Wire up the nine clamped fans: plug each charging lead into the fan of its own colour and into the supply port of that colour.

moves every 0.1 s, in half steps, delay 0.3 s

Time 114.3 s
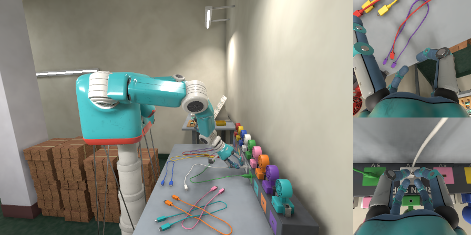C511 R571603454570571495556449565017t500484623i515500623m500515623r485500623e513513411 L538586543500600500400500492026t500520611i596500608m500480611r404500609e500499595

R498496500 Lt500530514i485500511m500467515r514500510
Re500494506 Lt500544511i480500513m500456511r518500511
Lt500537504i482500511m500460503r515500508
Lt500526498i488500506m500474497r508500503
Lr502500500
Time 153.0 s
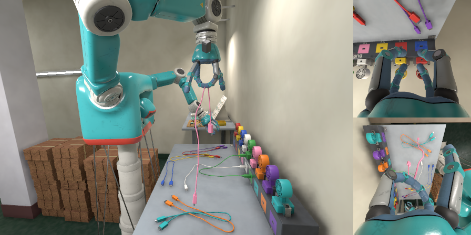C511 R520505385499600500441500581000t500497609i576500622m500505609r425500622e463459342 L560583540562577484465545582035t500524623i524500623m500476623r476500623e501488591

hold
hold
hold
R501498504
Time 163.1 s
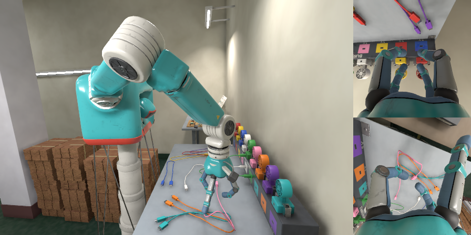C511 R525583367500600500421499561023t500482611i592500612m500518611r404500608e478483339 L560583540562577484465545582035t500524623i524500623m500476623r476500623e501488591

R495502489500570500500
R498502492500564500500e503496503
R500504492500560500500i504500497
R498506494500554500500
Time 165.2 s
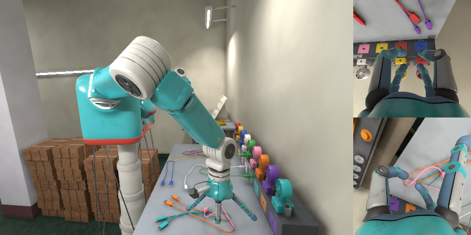C511 R524598363500600500527500596023t500482611i592500612m500518611r404500608e480492339 L560583540562577484465545582035t500524623i524500623m500476623r476500623e501488591

Rt500505500m500495500
Rt500504500m500495500
Rt500504500m500495500
Rt500504500m500495500
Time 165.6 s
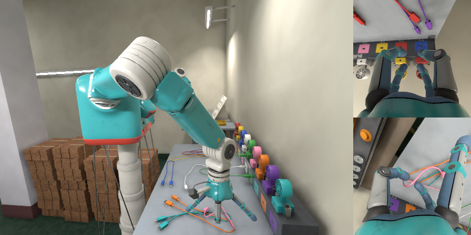C511 R524598363500600500527500596016t500486611i592500612m500515611r404500608e480492339 L560583540562577484465545582035t500524623i524500623m500476623r476500623e501488591

Rt500505500m500494500
Rt500505500m500494500
Rt500505500m500494499
Rt500501499m500498498
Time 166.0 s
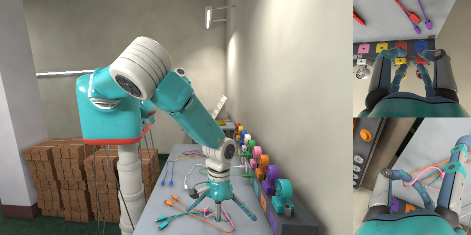C511 R524598363500600500527500596006t500490611i592500612m500509612r404500608e480492339 L560583540562577484465545582035t500524623i524500623m500476623r476500623e501488591

Rt500504498i503500497m500494496r502500502
Rt500503498i501500499m500495497r505500504
R498494501i500500499
R499472503i499500500r505500504
R501448504r505500504
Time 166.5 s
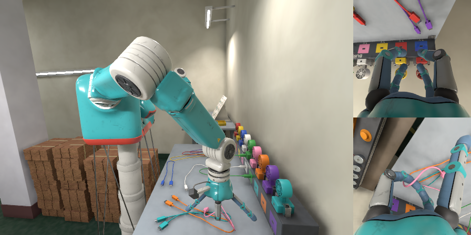C511 R524598363500600500527500596000t500495611i592500612m500505611r404500609e480492339 L560583540562577484465545582035t500524623i524500623m500476623r476500623e501488591

R500428508t500503498m500494496
R502418514t500506496i502500498m500491493r505500503e480458498
R504416520t500507494i501500499m500489491r505500503
R506418525i499500500m500489491r506500504
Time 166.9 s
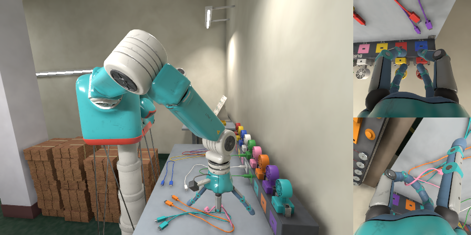C511 R524588364500600500527500596000t500495611i587500616m500504612r411500614e477487338 L560583540562577484465545582035t500524623i524500623m500476623r476500623e501488591

R508422531r506500503
R511424536i501500500r506500503
R512426540i502500499r506500503
R513428542i502500499r505500502e510468518
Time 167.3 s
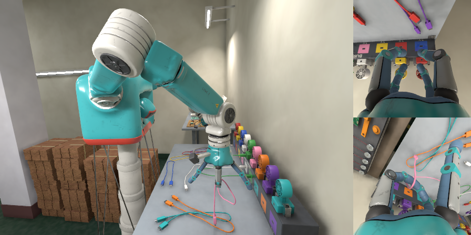C511 R525573368500600500527500596000t500496610i584500618m500504611r416500618e474481338 L560583540562577484465545582035t500524623i524500623m500476623r476500623e501488591

R514436538498500501500r504500502
R512446532
R506468519
R502488506
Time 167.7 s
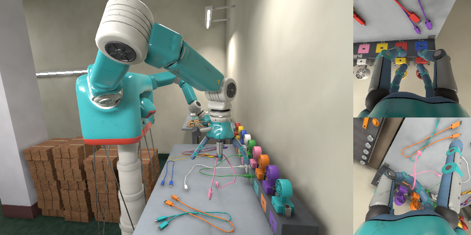C511 R529558377500600500527500596000t500496610i585500618m500504611r423500621e474474340 L560583540562577484465545582035t500524623i524500623m500476623r476500623e501488591

hold
hold
hold
hold
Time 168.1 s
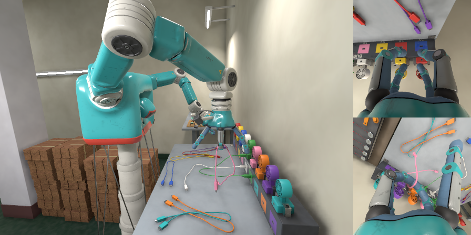C511 R530552380500600500527500596000t500496610i585500618m500504611r425500622e476471342 L560583540562577484465545582035t500524623i524500623m500476623r476500623e501488591

hold
hold
hold
hold
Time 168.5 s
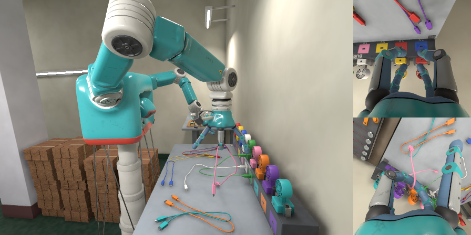C511 R530552380500600500527500596000t500496610i585500618m500504611r425500622e476471342 L560583540562577484465545582035t500524623i524500623m500476623r476500623e501488591

hold
hold
hold
hold
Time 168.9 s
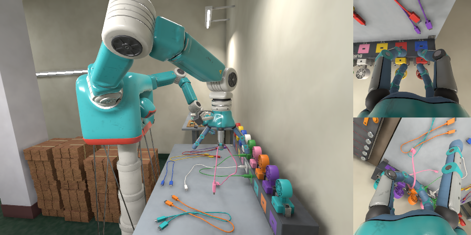C511 R530552380500600500527500596000t500496610i585500618m500504611r425500622e476471342 L560583540562577484465545582035t500524623i524500623m500476623r476500623e501488591

hold
hold
hold
hold
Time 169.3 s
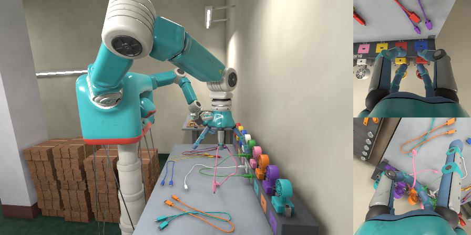C511 R530552380500600500527500596000t500496610i585500618m500504611r425500622e476471342 L560583540562577484465545582035t500524623i524500623m500476623r476500623e501488591

hold
hold
hold
R505480517500512500500
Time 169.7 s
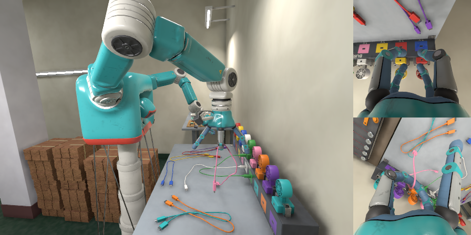C511 R530552380500600500527500596000t500496610i585500618m500504611r425500622e476471342 L560583540562577484465545582035t500524623i524500623m500476623r476500623e501488591

R513462534500524500500
R514456540500536500500
R514458540500548500500
R519454549500554500500e524472537
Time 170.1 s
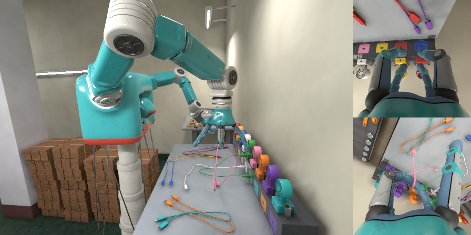C511 R532549384500600500536500593000t500496610i585500618m500504611r425500622e477470344 L560583540562577484465545582035t500524623i524500623m500476623r476500623e501488591

R525446561500558500500e530464549
R531438572500560500500
R534438575500562500500
R534442577500564500500
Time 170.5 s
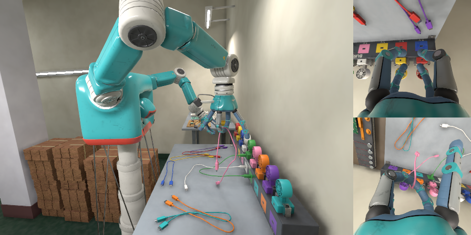C511 R535541392500600500564500577000t500496610i585500618m500504611r425500622e481466349 L560583540562577484465545582035t500524623i524500623m500476623r476500623e501488591

R535448579500566500500
R532458582499566498500e533474580
R525472582497564499500e529478579
R510486574500562500500e521484567
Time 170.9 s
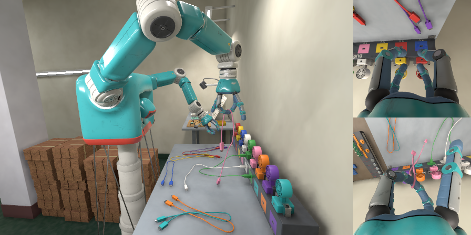C511 R544527411499600500594500533000t500496610i585500618m500504611r425500622e490458366 L560583540562577484465545582035t500524623i524500623m500476623r476500623e501488591

R497498564500560500500e512486553
R486506557499554498500e505486544
R477512555499548498500e502486539
R461530550500540500500e501488531
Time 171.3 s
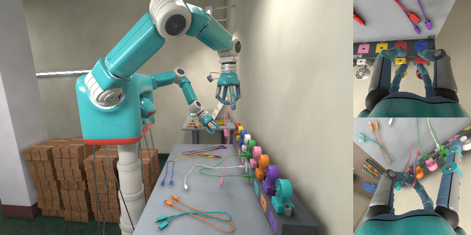C511 R548524426499600500600501492000t500496610i585500618m500504611r425500622e495455379 L560583540562577484465545582035t500524623i524500623m500476623r476500623e501488591

R446548542500528500500e499490523
R432556531500516500500
R425556527
R429558526
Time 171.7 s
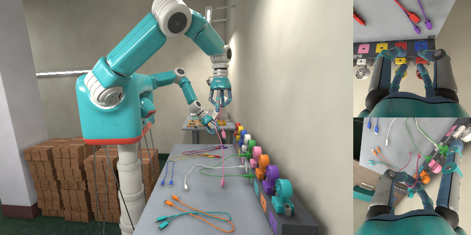C511 R540531438500600500591500458000t500496610i585500618m500504611r425500622e495451389 L560583540562577484465545582035t500524623i524500623m500476623r476500623e501488591

R439562532
R455566539e517512549
R474566546e523522560
R488564548e527532559
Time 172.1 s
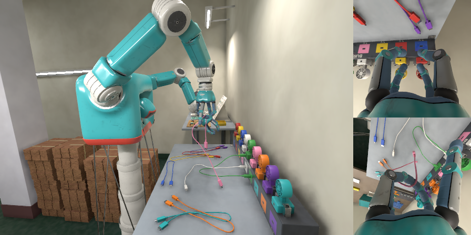C511 R527542444500600500590500456000t500496610i585500618m500504611r425500622e495450391 L559583540562577484465545582035t500524623i524500623m500476623r476500623e501488591

R502558547e527540554
R523554547e528550550
R544550549e531562545
R561542548e529568539
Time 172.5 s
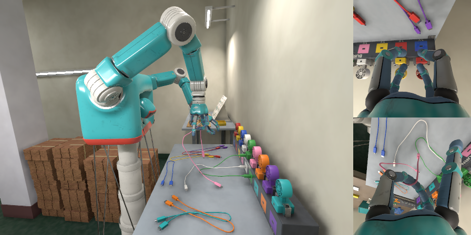C511 R523557454500600500590500456000t500496610i585500618m500504611r425500622e500455403 L560583540562577484465545582035t500524623i524500623m500476623r476500623e501488591

R570536543502500499500e526570536
R568536538
R558538532
R535536527
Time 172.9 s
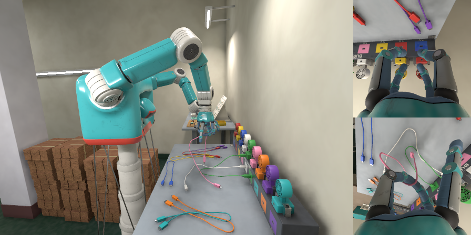C511 R536569465499600500590500456000t500496610i585500618m500504611r425500622e508472415 L560583540562577484465545582035t500524623i524500623m500476623r476500623e501488591

R517532522
R508536519
R496542516
R469552516
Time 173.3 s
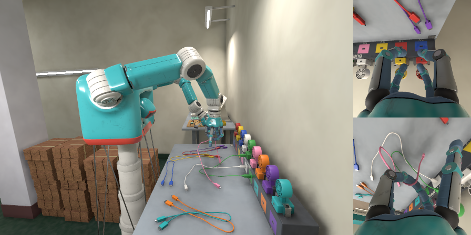C511 R545577471499600500590500456000t500496610i585500618m500504611r425500622e510485421 L560583540562577484465545582035t500524623i524500623m500476623r476500623e501488591

R444558515e495514525
R429558516e492508528
R431554513e494516523
R438550511e500528506
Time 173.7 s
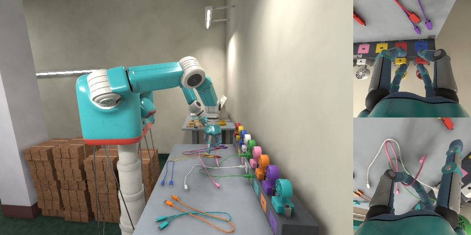C511 R541587474500600500590500456000t500496610i585500618m500504611r425500622e510491424 L560583540562577484465545582035t500524623i524500623m500476623r476500623e501488591

R450548507e503538501
R460544506e499536504
R466540506e499534503
R478530505e501534496
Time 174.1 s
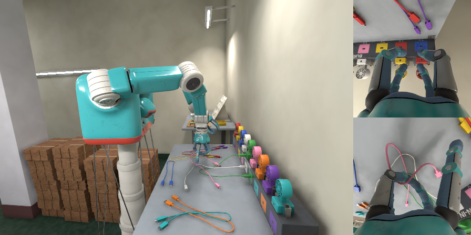C511 R527601477500600500590500456000t500496610i585500618m500504611r425500622e510497429 L560583540562577484465545582035t500524623i524500623m500476623r476500623e502488591

R488524502t500506496m500490492
R494514500t500499498i503500498m500498496r495500498
Rt500486502i507500494m500513500r488500494
Rt500477501m500524500r484500491
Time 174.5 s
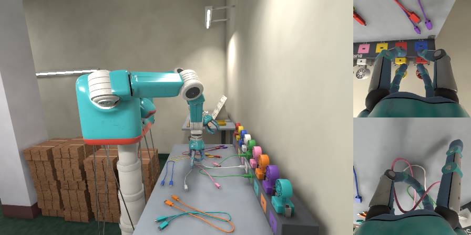C511 R522608478500600500590500456000t500496610i585500618m500504611r425500622e510504429 L560583540562577484465545582035t500524623i524500623m500476623r476500623e501488591

Rt500478501i505500496m500524501
Ri505500496r491500493
Rr495500495
Rt500498500r495500496
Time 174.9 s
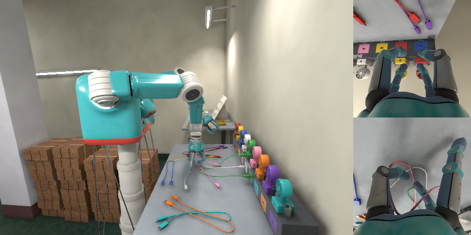C511 R521609478500600500590500456024t500480612i588500615m500517610r412500615e509504429 L560583540562577484465545582035t500524623i524500623m500476623r476500623e501488591

hold
Ri503500497
R499494498i503500497
R499482496
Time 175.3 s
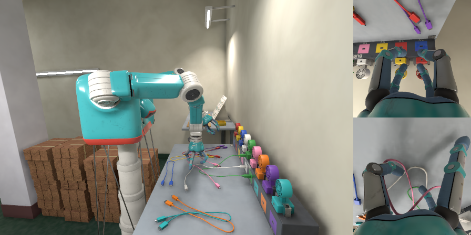C511 R521609478500600500590500456046t500470611i591500613m500529611r404500609e509504429 L560583540562577484465545582035t500524623i524500623m500476623r476500623e501488591

R497466497
R498448494
R497436490
R497436490
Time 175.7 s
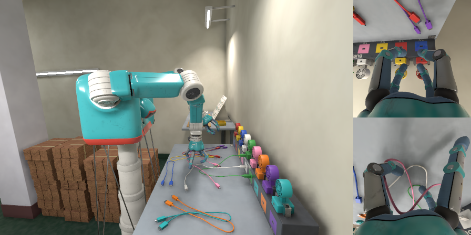C511 R521607477500600500590500456046t500470611i590500614m500529611r404500609e510503429 L560583540562577484465545582035t500524623i524500623m500476623r476500623e501488591

R498444492e498452488
R498466494e498472494
R499486498
hold
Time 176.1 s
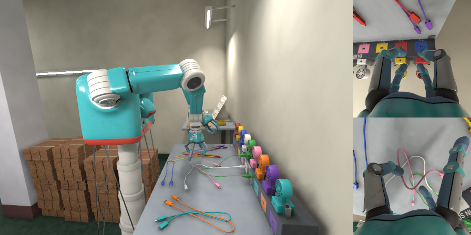C511 R521594476500600500590500456046t500470611i590500614m500529611r404500609e511493425 L560583540562577484465545582035t500524623i524500623m500476623r476500623e501488591

R498498501
R497494499 L496498495
R496472493 L492504467499500498500
R499448482 L486512435
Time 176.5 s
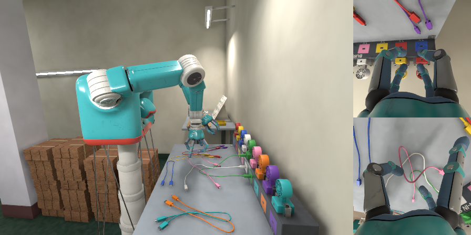C511 R521592475500600500590500456046t500470611i590500614m500529611r404500609e510489424 L560583540562577484465545582035t500524623i524500623m500476623r476500623e501488591

R502442451500496500500 L482518409499502496500e542532452
R501448420500490500500 L478522394499504496500e548540433
R502466399500486500500 L475524386499504496500e548542425
R503484388500486500500t500502500i506500495m500496500 L475524386498502494500e542550420
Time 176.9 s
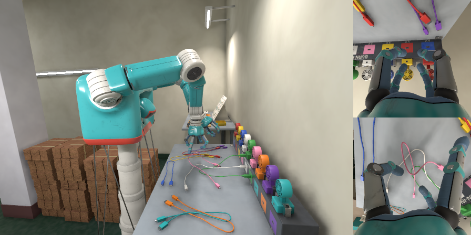C511 R521583470500600500590500457046t500470611i590500614m500529611r404500609e510482418 L557586528563576484466546582035t500524623i524500623m500476623r476500623e507493584

R503494386500484500500t500510500m500489500 L477522386498502494500e536552413
R503496388498484501500m500489500 L476524388499504496500e529550411
R503496386498484501500t500512500m500488500 L476522390498504494500e522544409
R503498386500482500500t500503499m500497499 L476522396
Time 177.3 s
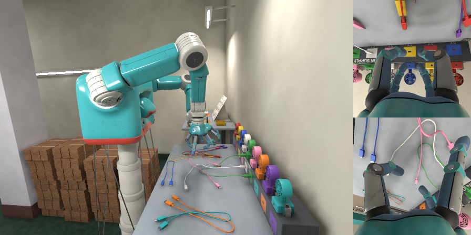C511 R521579447500600501595500467040t500473611i593500611m500526611r404500609e509474398 L552591503565573481469548582035t500524623i524500623m500476623r476500623e516503567

R503498388500482500500t500509494i499500501m500486491r502500502 L480516410499502496500
R503500386500482500500t500502500i500500499m500496500r500500499e464512396 L483514430
R505500388500482500500e456524392 L491506463
R507502387500482500500t500501503r499500499e447524395 L496498489
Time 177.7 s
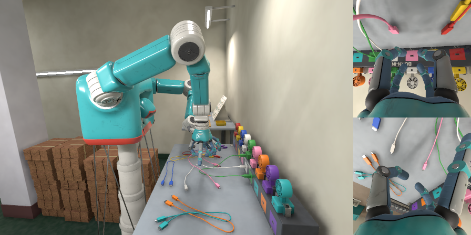C511 R522579425500600501598500478022t500482611i596500609m500517610r404500609e506472383 L548596483567571480472550582035t500524623i524500623m500476623r476500623e520510552

R508504389498484501500t500507496i501500499m500490494r499500499e444530408
R510506390497484499500t500502501i503500497m500501501r498500498e444530421
R510506390499484498500i502500498r497500497
R508506397500486500500t500497503
